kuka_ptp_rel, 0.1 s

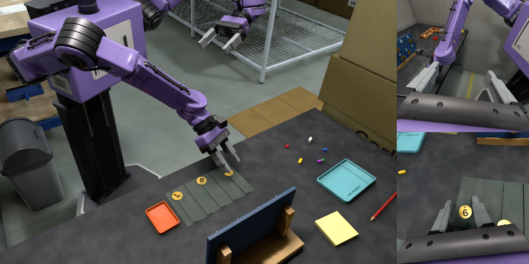R joints 121 4 37 94 53 48 98, 631 -55 894, 69 -4 -72, -6 -100 0, 39. L joints 151 58 31 108 28 -77 101, 441 143 1139, -14 -92 -37, -97 21 -14, 94. Torso joints 719. Camera 904 -635 1554, -42 63 -65, 83 56 1

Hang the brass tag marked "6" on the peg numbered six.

R: PTP_REL {A1 -0.04, A2 0.03, A3 0.01, A4 -0.03, A5 0.01, A6 -0.01, A7 -0.06}
L: PTP_REL {A1 -0.05, A2 -0.05, A3 0.03, A4 -0.04, A5 0.03, A6 0.01, A7 -0.01}
